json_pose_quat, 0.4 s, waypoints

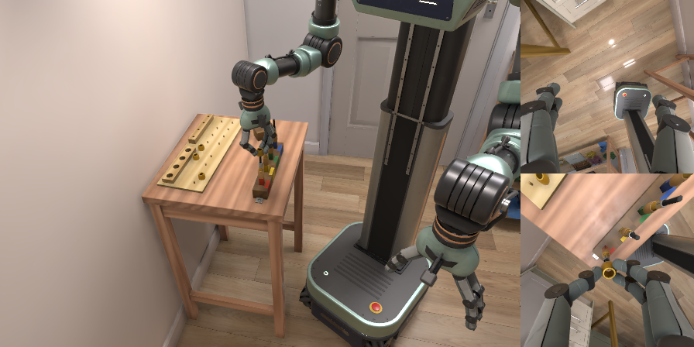R 347 -254 173, -4 1 -100, -97 23 4, 13, tips 0 -15 146, 12 15 146, -12 15 147. L 524 335 253, 0 0 -100, 0 -100 0, 126, tips 0 75 145, 12 -74 147, -12 -74 147. Base. Camera 972 410 850, -52 -56 -65, -69 72 -6
{"right": {"position": [0.347, -0.254, 0.173], "rotation": [0.012, 0.618, -0.786, -0.018], "gripper": 0.013, "thumb": [0.000, -0.015, 0.146], "index": [0.012, 0.015, 0.146], "middle": [-0.012, 0.015, 0.147]}, "left": {"position": [0.524, 0.335, 0.253], "rotation": [0.001, 1.000, 0.000, -0.001], "gripper": 0.126, "thumb": [0.000, 0.075, 0.145], "index": [0.012, -0.074, 0.147], "middle": [-0.012, -0.074, 0.147]}, "base": [0.000, 0.000, 0.000]}

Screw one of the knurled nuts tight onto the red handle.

{"right": {"position": [0.348, -0.253, 0.142], "rotation": [0.011, 0.637, -0.770, -0.020], "gripper": 0.000, "thumb": [0.000, -0.007, 0.143], "index": [0.012, 0.010, 0.145], "middle": [-0.012, 0.007, 0.144]}}
